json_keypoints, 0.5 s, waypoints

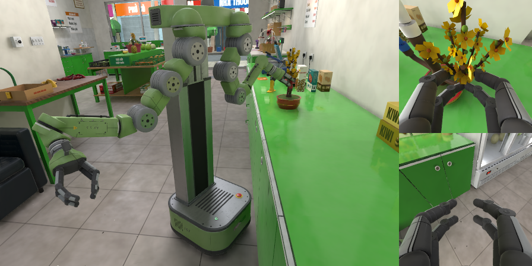R 174 -770 128, 79 -11 -60, -11 -99 3, 30, tips 18 -23 147, 18 22 147, -18 23 146, -18 -23 146. L 234 599 199, 53 64 -55, 76 -65 -1, 10, tips 19 10 145, 18 -16 146, -18 -9 145, -18 6 145. Base. Camera 765 -953 523, -60 69 -39, 77 64 -5
{"right": {"points": [79.3, -757.1, 200.6, 176.8, -745.2, 127.4, 171.5, -794.5, 129.1], "thumb": [18.4, -23.1, 146.7], "index": [18.4, 22.5, 146.6], "middle": [-18.4, 22.8, 146.4], "ring": [-18.4, -22.8, 146.4]}, "left": {"points": [170.5, 522.7, 265.6, 245.9, 589.8, 198.9, 222.9, 609.2, 199.3], "thumb": [18.7, 10.4, 144.7], "index": [18.4, -15.7, 145.7], "middle": [-18.4, -8.6, 145.3], "ring": [-18.4, 5.8, 145.5]}, "base": [0.0, 0.0, 0.000]}

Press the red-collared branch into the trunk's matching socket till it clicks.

{"right": {"points": [78.9, -756.9, 199.9, 176.5, -744.9, 126.7, 171.1, -794.5, 128.5], "thumb": [18.4, -22.5, 146.2], "index": [18.4, 22.5, 146.1], "middle": [-18.4, 22.5, 146.1], "ring": [-18.4, -22.5, 146.1]}, "left": {"points": [165.9, 519.5, 267.6, 251.9, 577.0, 200.5, 208.7, 614.1, 201.0], "thumb": [18.7, 23.6, 146.5], "index": [18.4, -27.1, 146.7], "middle": [-18.4, -22.7, 146.1], "ring": [-18.4, 22.8, 146.1]}, "base": [0.1, 0.1, 0.000]}
